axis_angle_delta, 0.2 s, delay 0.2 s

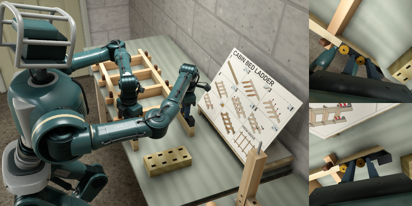R 575 -26 79, 0 0 -100, -15 -99 0, 33. L 324 -24 79, 0 -1 -100, 40 -92 0, 32. Base. Camera 66 -1011 964, 28 75 -60, 94 -35 0

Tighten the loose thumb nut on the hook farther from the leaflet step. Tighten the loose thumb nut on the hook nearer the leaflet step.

right position: 0.0 0.0 0.0; rotation: 0.00 0.00 1.00 49.9
left position: 0.0 0.0 0.0; rotation: 0.01 0.00 1.00 50.0
base: 0.0 0.0 0.0
